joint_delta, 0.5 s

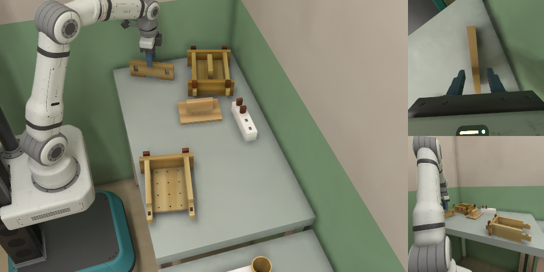R joints -35 19 98 0 63 61, 482 295 90, 0 0 -100, 44 90 0, 44. Torso joints 292. Base. Camera 250 -961 1152, 22 60 -77, 95 -31 3

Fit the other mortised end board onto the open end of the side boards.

R500522535500443500484
